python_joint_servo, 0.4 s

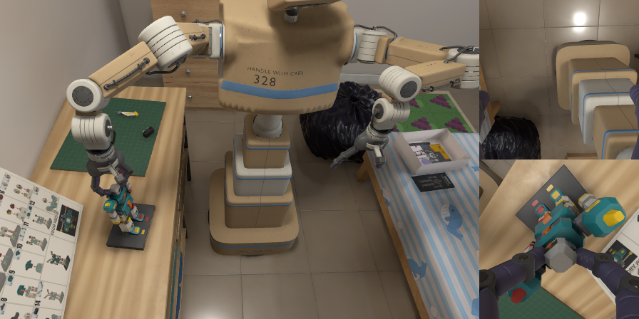R joints 124 6 125 81 54 37 -126, 421 -504 1028, 3 -3 -100, 60 -80 4, 21, tips 0 -18 144, 0 20 146. L joints 114 32 -100 117 -84 19 -96, 345 222 1026, 0 0 -100, 0 -100 0, 126, tips 0 75 146, 0 -74 147. Torso joints 529. Base. Camera 906 -231 1784, -61 9 -79, 6 100 7
right.servo_j([2.167, 0.111, 2.180, 1.409, 0.950, 0.643, -2.202])
right.gripper.move(0.021)
right.move_thumb(0.000, -0.018, 0.144)
right.move_index(0.000, 0.020, 0.146)
left.servo_j([1.989, 0.559, -1.741, 2.034, -1.460, 0.325, -1.677])
left.gripper.move(0.126)
left.move_thumb(0.000, 0.075, 0.146)
left.move_index(0.000, -0.074, 0.147)
torso.move(0.529)
base.move(0.000, 0.000, 0.000)

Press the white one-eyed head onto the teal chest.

right.servo_j([2.174, 0.110, 2.176, 1.412, 0.958, 0.650, -2.200])
right.gripper.move(0.007)
right.move_thumb(0.000, 0.014, 0.126)
right.move_index(0.000, -0.028, 0.115)
left.servo_j([1.990, 0.560, -1.739, 2.037, -1.461, 0.326, -1.674])
